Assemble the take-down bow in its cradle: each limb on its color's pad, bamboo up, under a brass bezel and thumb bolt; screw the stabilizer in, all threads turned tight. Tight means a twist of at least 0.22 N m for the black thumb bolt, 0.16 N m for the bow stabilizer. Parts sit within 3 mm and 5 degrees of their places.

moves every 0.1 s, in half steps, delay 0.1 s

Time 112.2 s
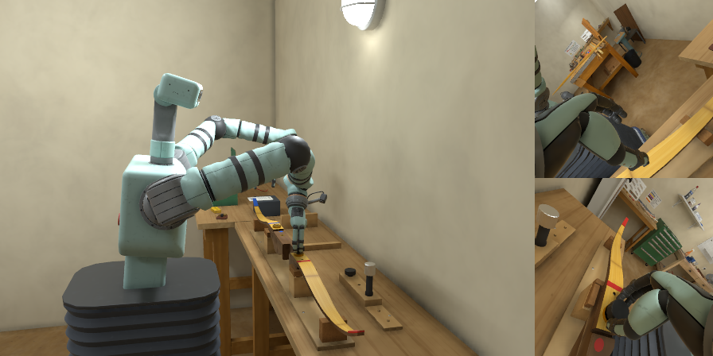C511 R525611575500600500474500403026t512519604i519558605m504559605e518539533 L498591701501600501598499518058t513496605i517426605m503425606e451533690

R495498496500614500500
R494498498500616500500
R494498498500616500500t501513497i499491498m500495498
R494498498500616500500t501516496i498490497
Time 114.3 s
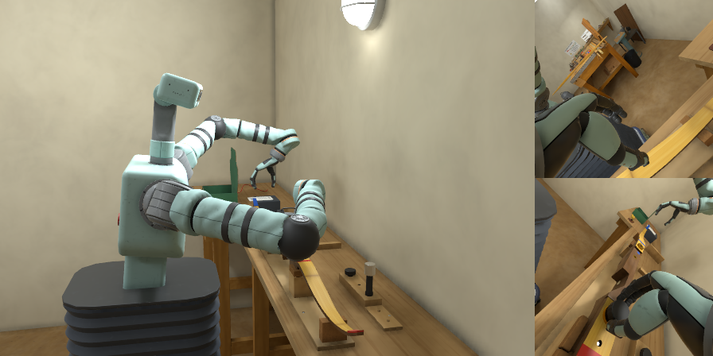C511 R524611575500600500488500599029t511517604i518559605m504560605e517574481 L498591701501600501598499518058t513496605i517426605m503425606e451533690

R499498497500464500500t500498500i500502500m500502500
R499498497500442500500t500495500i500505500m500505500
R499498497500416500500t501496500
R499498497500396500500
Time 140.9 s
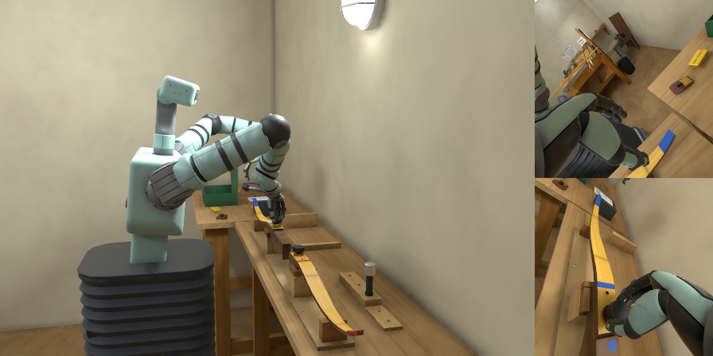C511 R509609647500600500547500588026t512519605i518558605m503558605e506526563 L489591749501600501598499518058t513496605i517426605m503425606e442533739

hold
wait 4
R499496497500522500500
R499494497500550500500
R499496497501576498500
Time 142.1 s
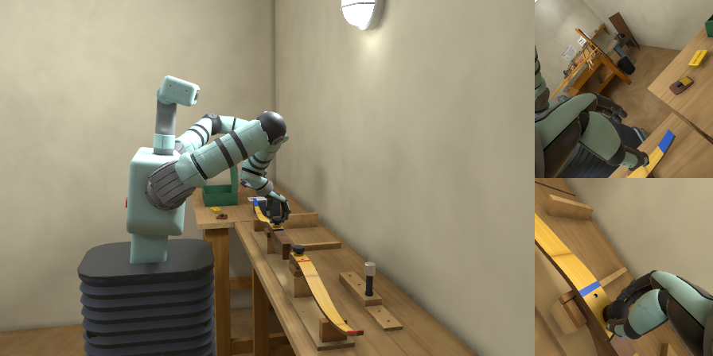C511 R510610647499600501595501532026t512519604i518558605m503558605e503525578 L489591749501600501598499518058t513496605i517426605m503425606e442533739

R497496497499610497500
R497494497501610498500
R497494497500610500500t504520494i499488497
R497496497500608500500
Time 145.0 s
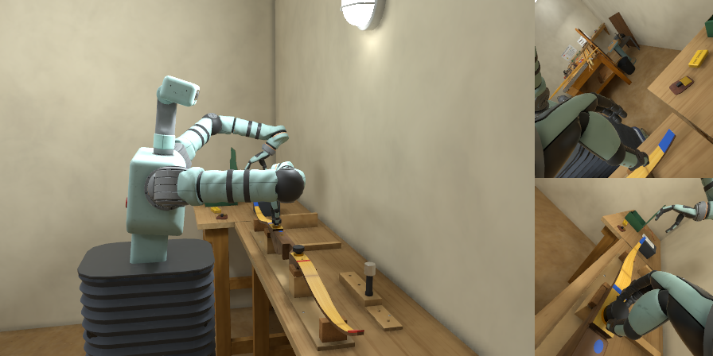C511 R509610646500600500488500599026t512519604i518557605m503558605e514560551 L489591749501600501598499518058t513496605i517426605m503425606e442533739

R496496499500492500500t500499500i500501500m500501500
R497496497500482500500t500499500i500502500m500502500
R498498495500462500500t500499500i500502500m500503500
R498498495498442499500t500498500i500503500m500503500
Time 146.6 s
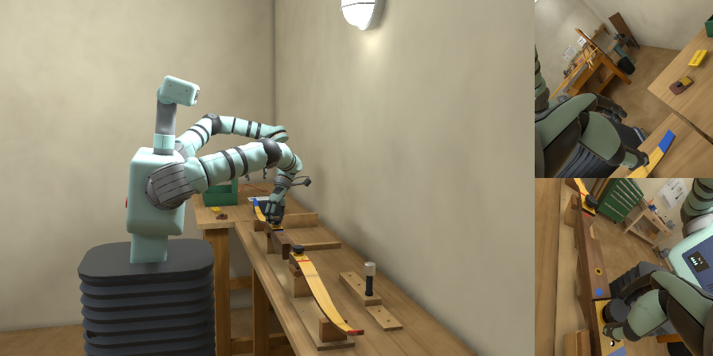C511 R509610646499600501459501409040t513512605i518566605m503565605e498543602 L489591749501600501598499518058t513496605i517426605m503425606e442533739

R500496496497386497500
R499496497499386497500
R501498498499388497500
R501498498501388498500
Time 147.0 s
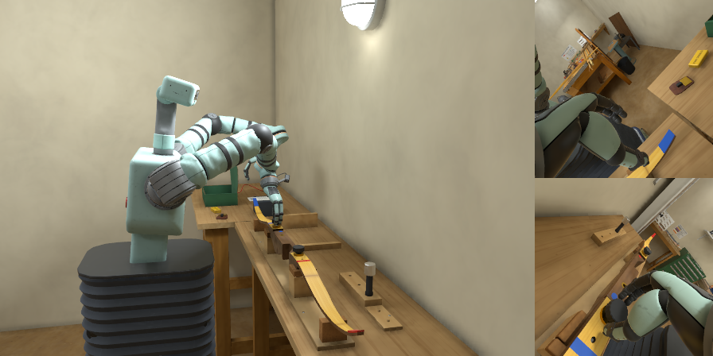C511 R509610646500600500533500406040t513512605i518566605m503565605e495535603 L489591749501600500598499518058t513496605i517426605m503425606e442533739

R499496497500388500500e512466459
R496496499500388500500
R496496499500390500500
R497496497500390500500
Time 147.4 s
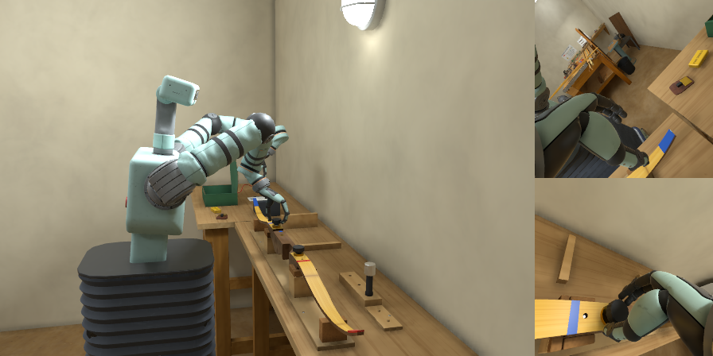C511 R510610647500600500596500474040t513512605i518566605m503565605e497525592 L489591749501600501598499518058t513496605i517426605m503425606e442533738

R496498499502390501500
R496498499502390501500
R499498497501388503500
R500498496499394502500
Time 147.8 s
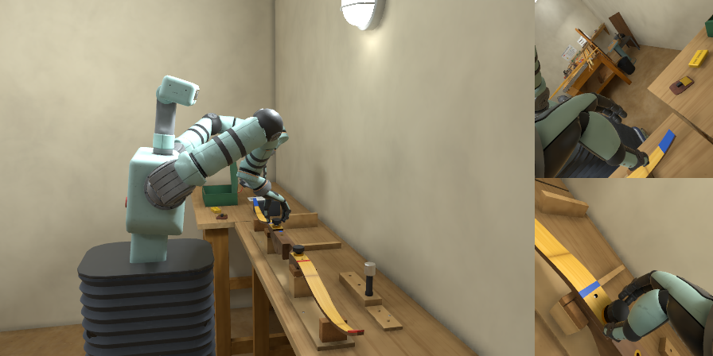C511 R509610647500600499583500556040t513512605i518566605m503565605e503524574 L489591749501600500598499518058t513496605i517426605m503425606e442533738

R500496496502414501500
R501496496504440501500
R501496498502468501500
R501498498
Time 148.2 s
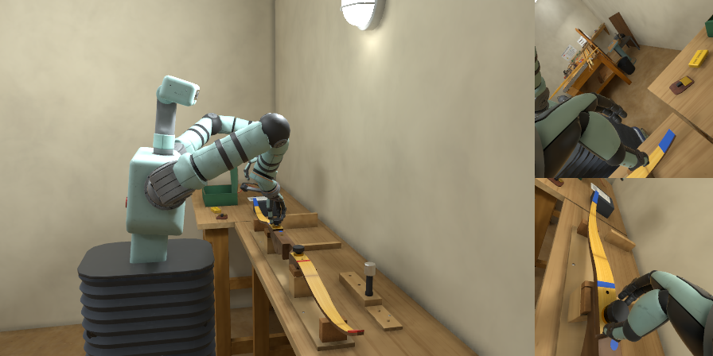C511 R509609647501600500548499588040t513512605i518566605m503565605e506525564 L489591749501600501598499518058t513496605i517426605m503425606e442533739

hold
hold
hold
hold
R499498497
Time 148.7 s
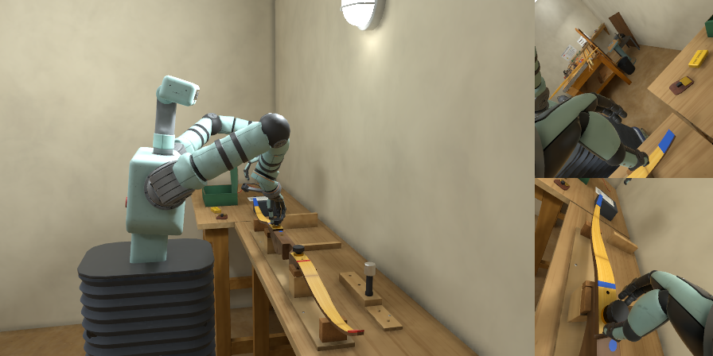C511 R509610647501600500547499588040t513512605i518566605m503565605e506525564 L489591749501600501598499518058t513496605i517426605m503425606e442533739

hold
hold
R499498497499500502500t500504500i500497500m501497500
Rt500507500i500495500m501495500
Ri500495500m500495500
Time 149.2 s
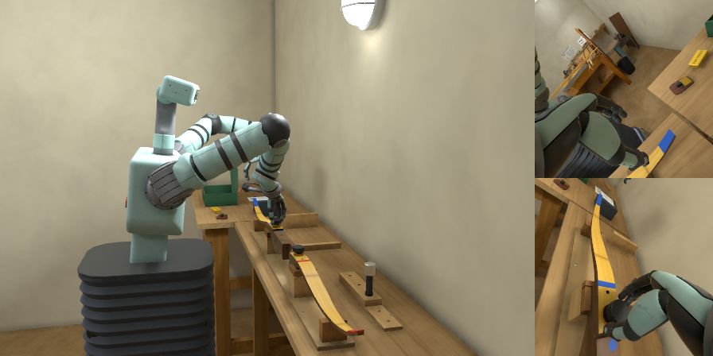C511 R509610647500600500547500588037t513514605i518564605m503564605e506526564 L489591749501600501598499518058t513496605i517426605m503425606e442533739

Rt500505500i500495500m500495500
R499498497500502500500t500501500i500499500m500499500
Rt500508498i500495499m500498499
R497498497501508498500t501516496i500491498m500495498
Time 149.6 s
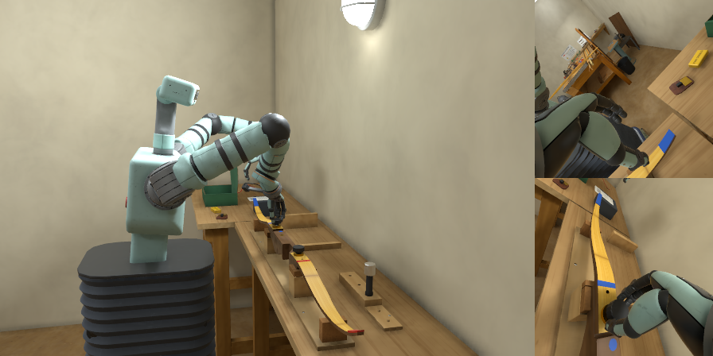C511 R509610647500600500548500588029t513518605i518560605m504560606e506525564 L489591749501600501598499518058t513496605i517426605m503425606e442533739

R497498497501518498500t502521494i499488497m500493498
R498498499500538500500m500493498
R500496500500560500500t502520494i499487496m500492497
R501496498500584500500
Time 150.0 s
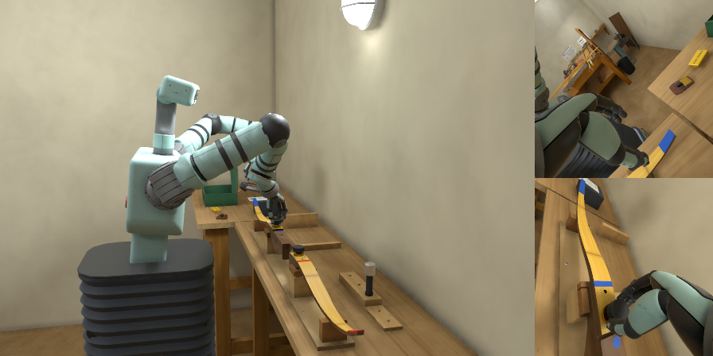C511 R509610647500600500565500576026t512520604i518559605m503560605e506526566 L489591749501600501598499518058t513496605i517426605m503425606e442533739

R501496498500604500500t502520494m501492498
R501496498499614497500
R499496497499616497500
R499496497501618498500
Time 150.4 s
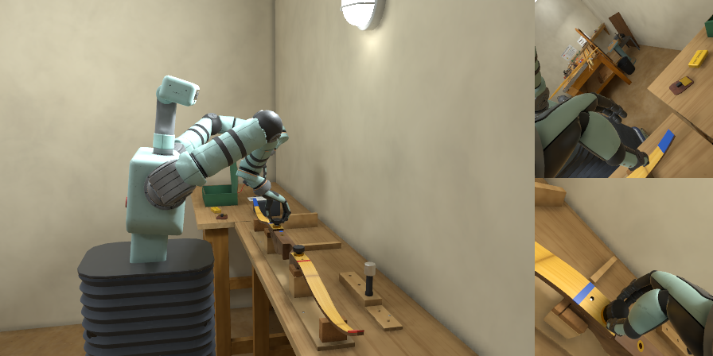C511 R510610647500600500600500507026t512520604i518558605m504559605e501524582 L489591749501600501598499518058t513496605i517426605m503425606e442533739

R500496496500618500500
R498496495498616499500
R498496495498616499500
R497496497500616500500
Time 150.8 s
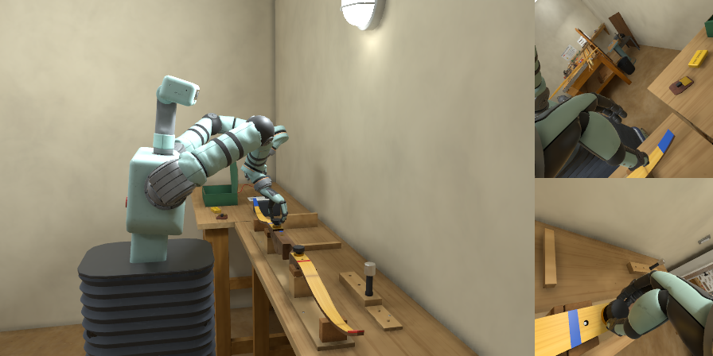C511 R510610646500600500568500427026t512520604i518558605m504559605e495528598 L489591749501600501598499518058t513496605i517426605m503425606e442533739

R497496497501614498500
R498498495501614498500e507554514
R495496496500614500500
R495496496500614500500
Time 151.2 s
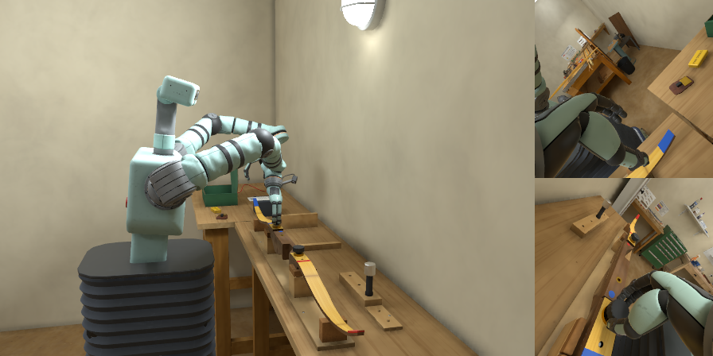C511 R510610646500600500486500401026t512520604i518559605m504559606e495538604 L489591749501600501598499518058t513496605i517426605m503425606e442533739

R495498496500614500500
R495498496500616500500
R495498496500614500500
R493498495500614500500
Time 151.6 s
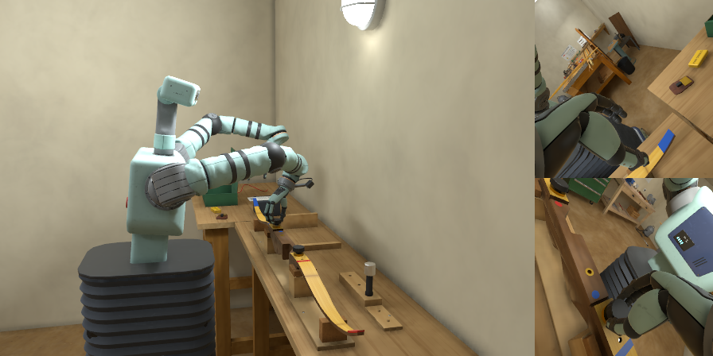C511 R510610646500600500415500448026t513520604i518559605m504559605e503548597 L489591749501600501598499518058t513496605i517426605m503425606e442533739

R495498496500610500500e543552403
R494496498500584500500
R494496498500556500500
R494496498500542500500
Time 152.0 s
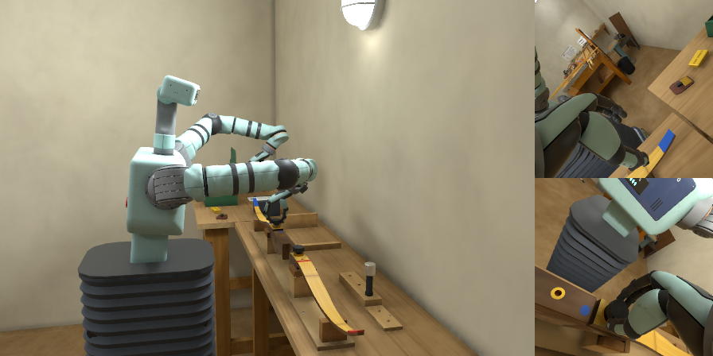C511 R509610646500600500402500520026t512519604i518558605m504559605e513558575 L489591749501600501598499518058t513496605i517426605m503425606e442533739

R496496499502538501500t503521494i499488497
R496498499502538501500
R496498499500544500500
R496498499500570500500
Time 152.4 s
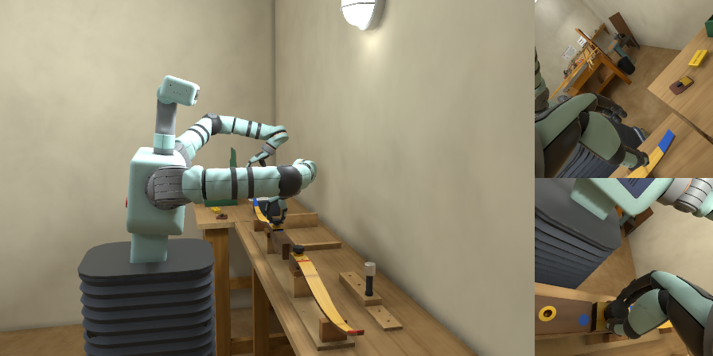C511 R509610646500600500411500545026t513519604i518558605m504558605e514561569 L489591749501600501598499518058t513496605i517426605m503425606e442533739

R496498499500598500500
R496498499500600500500
R496498499502586501500
R496498499502568501500
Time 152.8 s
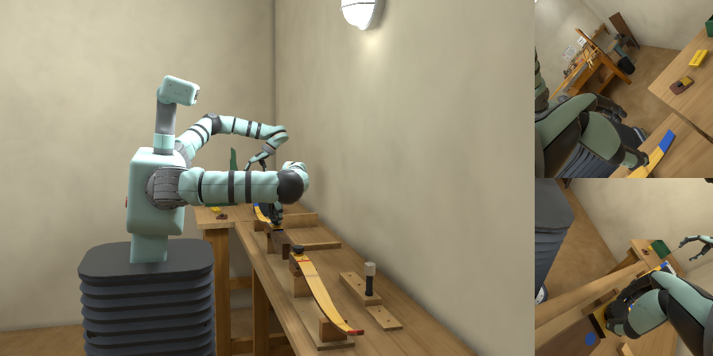C511 R509610646500600499458501591026t513519604i518558605m504558605e514562555 L489591749501600501598499518058t513496605i517426605m503425606e442533739

R496498499500550500500
R496498499500528500500
hold
hold
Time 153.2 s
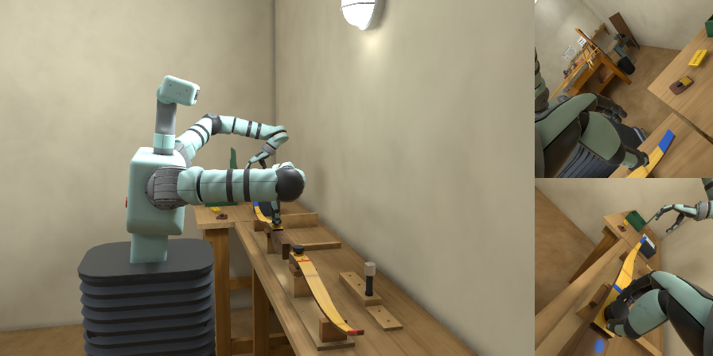C511 R509610646500600500488500599026t512519604i518558605m504559605e514559551 L489591749501600501598499518058t513496605i517426605m503425606e442533739

hold
Rt502511498i499494499m500496499
R498498499498498499500t500501500i500499500m500499500
R498498499498492499500t500499500i500501500m500501500
R496498499500482500500t500499500i500502500m500502500
R497498497501462498500t500499500i500502500m500503500
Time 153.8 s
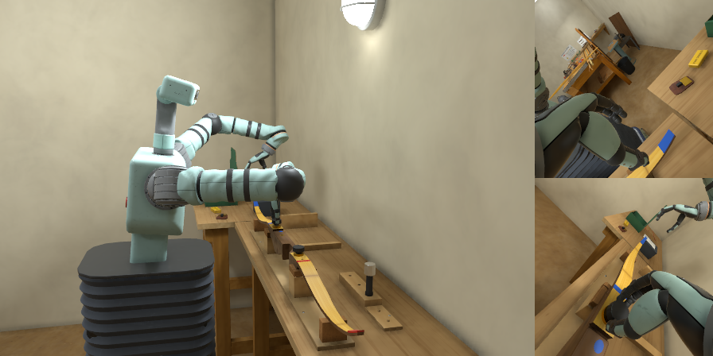C511 R509610647500600500484500599030t512517605i518559605m503560606e514560551 L489591749501600501598499518058t513496605i517426605m503425606e442533739

R500498496501442498500t500499500i500503500m500503500
R501498496500416500500t501495500i500505500m500505500
R501498498500396500500i500505500
R499496497500388500500t501497500
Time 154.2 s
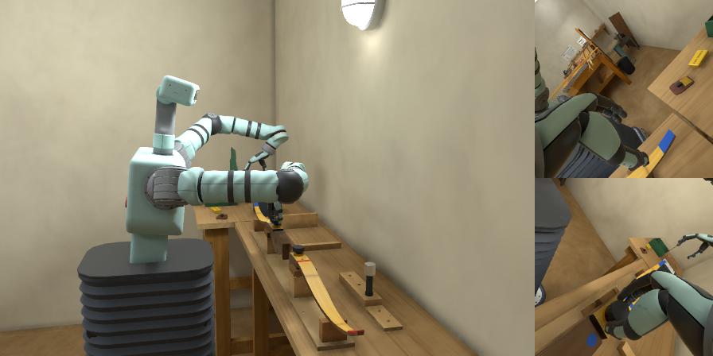C511 R509610646500600500437500577037t512514605i518563605m503564606e515562560 L489591749501600501598499518058t513496605i517426605m503425606e442533739

R497496497500388500500
R499496497498388499500t500501500
R499496497498386499500
R499496497498386499500
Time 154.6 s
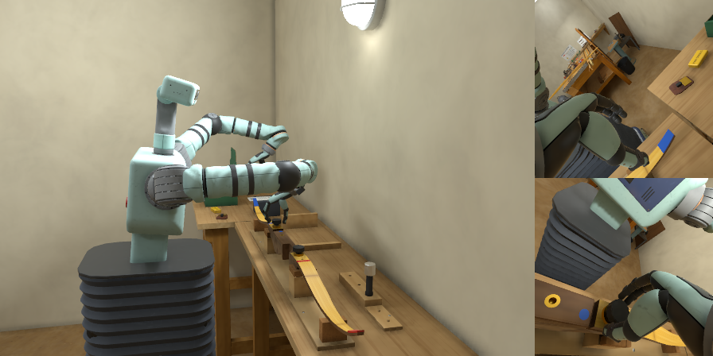C511 R509610646500600501401500514041t513512605i518565605m503566606e512557577 L489591749501600501598499518058t513496605i517426605m503425606e442533739

R499496497499388497500
R499496497499388497500
R500496496499386497500
R500496496500388496500
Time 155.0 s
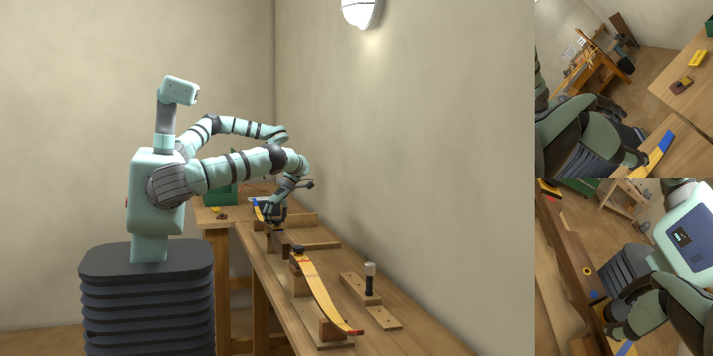C511 R509610646499600501425500434040t513513605i518565605m503566606e503548597 L489591749501600501598499518058t513496605i517426605m503425606e442533739

R500496496498388495500
R501496496497386497500
R501496496499386497500
R499496497501388498500
